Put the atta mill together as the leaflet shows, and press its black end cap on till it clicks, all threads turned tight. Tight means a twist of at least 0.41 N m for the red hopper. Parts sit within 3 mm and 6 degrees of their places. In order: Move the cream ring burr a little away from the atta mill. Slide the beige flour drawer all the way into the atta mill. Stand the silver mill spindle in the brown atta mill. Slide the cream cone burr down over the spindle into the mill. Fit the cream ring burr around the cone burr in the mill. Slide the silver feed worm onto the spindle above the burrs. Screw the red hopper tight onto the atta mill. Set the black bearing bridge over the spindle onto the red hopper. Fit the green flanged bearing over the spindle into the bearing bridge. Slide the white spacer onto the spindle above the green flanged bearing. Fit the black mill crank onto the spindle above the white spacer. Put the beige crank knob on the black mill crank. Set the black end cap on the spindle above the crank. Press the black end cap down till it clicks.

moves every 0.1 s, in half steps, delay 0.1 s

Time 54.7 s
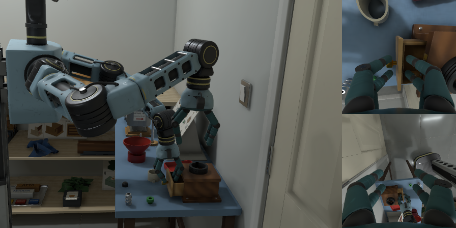C515 R522580481500600500400500495062t519461631i519539631m481538631r481461631e461555445 L509646566513599502598487516027t519521631i519479631m481479631r481521631e446563610

L483464500496472501500
L480474500491454502500r500499500
L480486500488440501500
L479496499486428501500
L479500499486424498500
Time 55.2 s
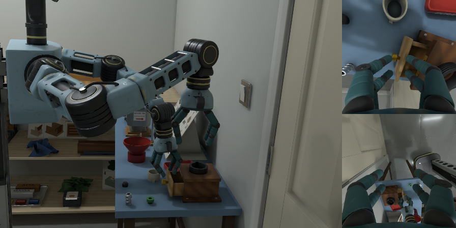C515 R522580481500600500400500495062t519461631i519539631m481538631r481461631e461555445 L506642566512599499586490550027t519521631i519479631m481479631r481521631e447559615

L477500500486422498500
L477500500486420495500
L480502500488420494500
L479504499487420492500
L479504499488420491500
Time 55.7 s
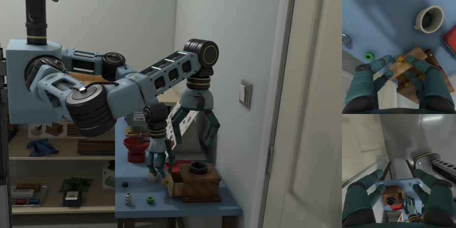C515 R522580481500600500400500495062t519461631i519539631m481538631r481461631e461555445 L502642565517598498542494591027t519521631i519479631m481479631r481521631e447557620

L479506499490420490500
L479514499492422489500
L484524499493426488500
L511532502496448491500
L542532506
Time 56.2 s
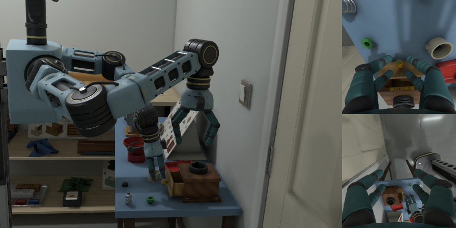C515 R522580481500600500400500495062t519461631i519539631m481538631r481461631e461555445 L500646565525597504487499599027t519521631i519479631m481479631r481521631e447558619

L560524510e495546466
L561512511e495544466
L548504511
L534500509
L516498505
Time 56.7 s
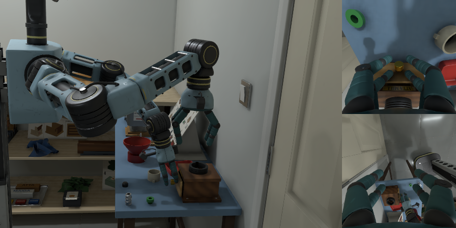C515 R522580481500600500400500495062t519461631i519539631m481538631r481461631e461555445 L512650567525597504484500599027t519521631i519479631m481479631r481521631e446565612

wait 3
L501498502r500501500
Lm500499500
hold
L500494503t500502499i500498500m500497500r500503500
L486472505498506501500m500496500
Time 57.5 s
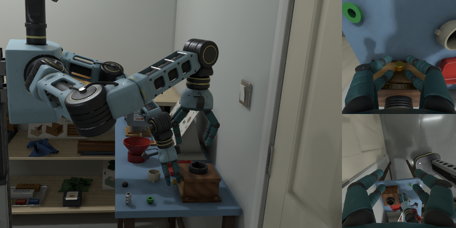C515 R522580481500600500400500495062t519461631i519539631m481538631r481461631e461555445 L512650567525597504484500599027t519521631i519479631m481479631r481521631e446566611

L471448515498516504500t500501500r500503501
L455442549499532508500
L447448585500544513500m500500501r500499500
L443458614500554517500m500501500r500499500
L443466624502558519500
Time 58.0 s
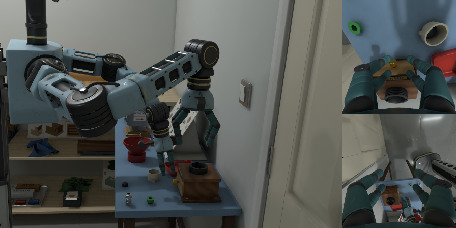C515 R522580481500600500400500495062t519461631i519539631m481538631r481461631e461555445 L505640576521598500504500600030t519523631i519477631m481476631r481524631e444556631

L443470624503558518500
L443472624505558516500
L446472624508558517500
L447474625508558517500
L452474629510558517500
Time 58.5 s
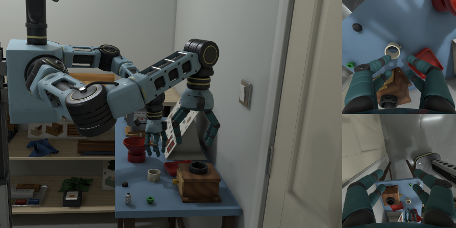C515 R522580481500600500400500495062t519461631i519539631m481538631r481461631e461555445 L494634603508600497546499589030t519523631i519477631m481477631r481523631e433551653

L458474630510558517500e451478555
L463472631512560516500e454474545
Re505500504 L469472631512560513500
L475474632514558512500
L480472633516558511500
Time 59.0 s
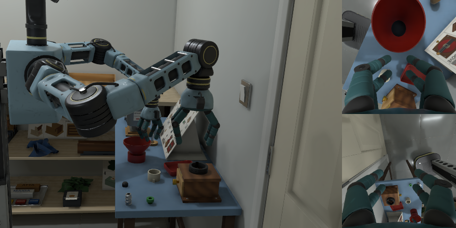C515 R522580481500600500400500495062t519461631i519539631m481538631r481461631e461555445 L486629631498600504580500560030t519523631i519477631m481477631r481523631e422546663

L486474634516558508500
L492474634518558507500
L497474635516558505500
L503474633518558504500
L506474634517558502500
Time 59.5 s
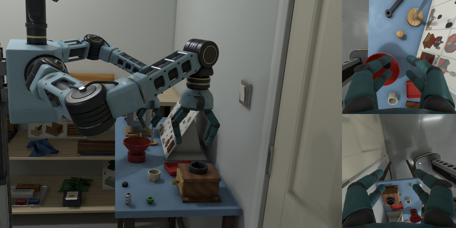C515 R522580481500600500400500495062t519461631i519539631m481538631r481461631e461554445 L484623661497599517598500521030t519523631i519477631m481477631r481523631e414544669

L509476634518558501500
L507476632519556498500
L508476627518554497500
L505478609515548496500
L504482588512538496500
